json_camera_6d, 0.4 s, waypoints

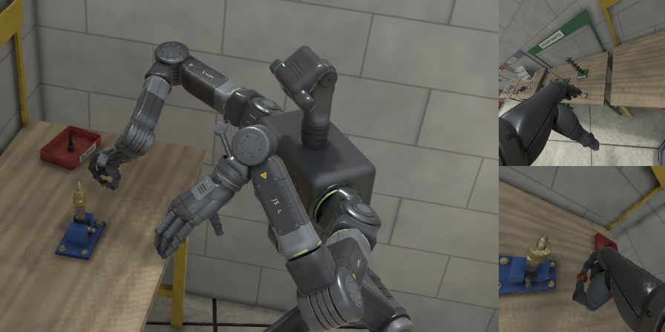R -389 52 2029, -10 81 57, -78 -42 46, 8, tips 18 30 106, 18 63 108, 6 44 64, -10 41 58, -21 41 52. L -109 131 1390, -9 81 58, 90 -19 40, 96, tips 15 12 123, 21 -106 124, 4 -106 125, -13 -107 122, -28 -104 102. Base. Camera 1381, 10 -81 -58
{"right": {"position": [-0.389, 0.052, 2.029], "rotation": [-0.617, 0.404, -0.675, -0.781, -0.420, 0.462], "gripper": 0.008, "thumb": [0.018, 0.030, 0.106], "index": [0.018, 0.063, 0.108], "middle": [0.006, 0.044, 0.064], "ring": [-0.010, 0.041, 0.058], "little": [-0.021, 0.041, 0.052]}, "left": {"position": [-0.109, 0.131, 1.390], "rotation": [-0.430, -0.562, 0.707, 0.898, -0.185, 0.399], "gripper": 0.096, "thumb": [0.015, 0.012, 0.123], "index": [0.021, -0.106, 0.124], "middle": [0.004, -0.106, 0.125], "ring": [-0.013, -0.107, 0.122], "little": [-0.028, -0.104, 0.102]}, "base": [0.000, 0.000, 0.000]}

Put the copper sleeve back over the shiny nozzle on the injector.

{"right": {"position": [-0.417, 0.019, 1.934], "rotation": [-0.524, 0.454, -0.721, -0.846, -0.377, 0.377], "gripper": 0.000, "thumb": [0.018, 0.035, 0.104], "index": [0.019, 0.056, 0.105], "middle": [0.006, 0.045, 0.063], "ring": [-0.010, 0.041, 0.057], "little": [-0.021, 0.042, 0.051]}, "left": {"position": [-0.110, 0.132, 1.389], "rotation": [-0.430, -0.563, 0.706, 0.898, -0.186, 0.399], "gripper": 0.096, "thumb": [0.015, 0.012, 0.123], "index": [0.021, -0.106, 0.124], "middle": [0.004, -0.106, 0.125], "ring": [-0.013, -0.107, 0.122], "little": [-0.028, -0.104, 0.102]}, "base": [0.000, 0.000, 0.000]}
